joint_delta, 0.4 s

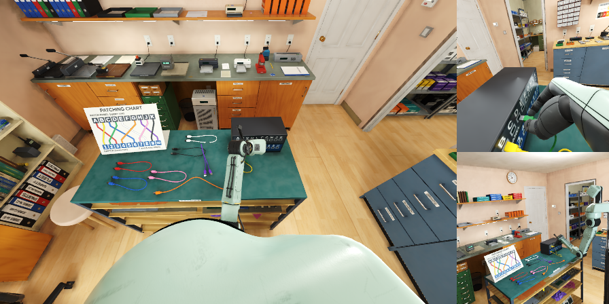R joints 39 15 104 -28 -76 92, 526 -468 1000, 61 -28 -74, -49 -87 -7, 2, tips 20 40 149, 22 68 151, 8 54 78, -13 51 69. Torso joints 703. Base. Head -31 52. Camera 95 -39 1676, 53 -32 -79, -51 -86 0

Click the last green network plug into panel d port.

R499507487498509507498t501506498i501493498m500500500r500500500 B500500500
